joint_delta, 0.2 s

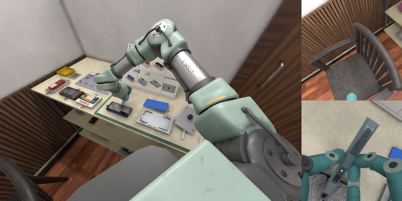R joints 106 16 -130 94 -132 89 21, 594 -197 94, 36 -43 -83, -82 -57 -5, 9, tips 0 -19 146, 6 7 143, -6 7 144. L joints 119 2 81 142 56 138 101, 353 490 335, 79 20 -58, 35 -92 16, 142, tips 0 82 147, 71 -41 147, -71 -41 147. Torso joints 382. Base. Head -33 47. Camera 93 -43 577, 57 -38 -73, -55 -83 0

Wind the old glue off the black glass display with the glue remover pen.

R496492502484504498493491t500514494i492492495m508492494 B500500500
